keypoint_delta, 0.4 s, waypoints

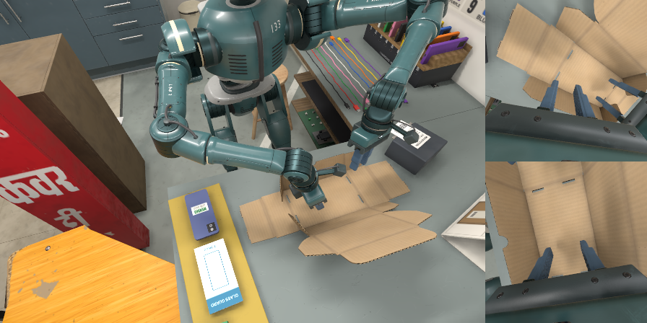R 158 677 352, 34 93 11, 29 1 -96, 53. L 283 618 423, -8 98 -20, -80 -18 -57, 30. Base. Camera 724, -6 81 58, 100 7 0

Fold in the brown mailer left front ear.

R500541500498500506502500493 L535509579479487493448495487 B500500500
